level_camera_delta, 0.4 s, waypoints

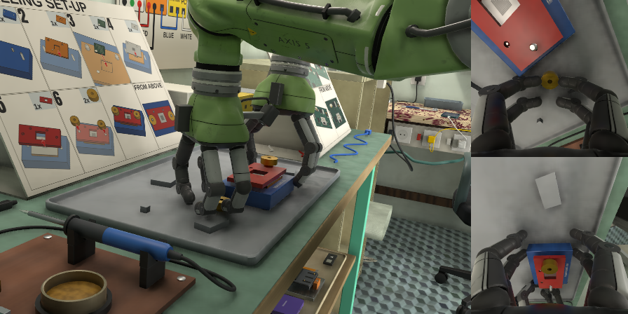R 76 197 719, -6 99 -12, 91 1 -41, 67, tips 18 -42 147, 18 40 147, -18 46 147, -18 -47 147. L -18 216 579, 0 100 0, 46 0 -89, 22, tips 18 19 130, 18 -19 131, -18 -19 130, -18 18 131. Base. Camera 222, 2 24 97, 100 -8 0

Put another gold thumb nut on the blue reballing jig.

R500500500500500500505t500499500i500504500m500495500r500506499 L500500500500500500502t500502500i500500499m500508500r500492500 B500500500
